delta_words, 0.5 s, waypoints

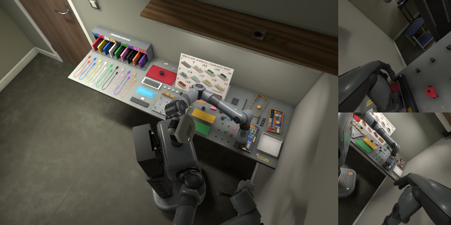R 235 1124 159, 1 97 -24, 50 21 84, 96, tips 17 -13 122, 29 106 123, 6 107 125, -18 107 121. L 358 1480 540, 18 98 -8, 32 2 95, 14, tips 17 -25 107, 26 -68 109, 6 -44 75, -13 -40 67. Base. Camera 2304, -7 88 47, 100 8 0

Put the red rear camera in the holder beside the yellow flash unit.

R right 0t500500500i500500500r500500500 L left 5 up 12 away 7 tipaway 1 cw 3 tipleft 1 close 4t500498499i500503500m500500500r500500500
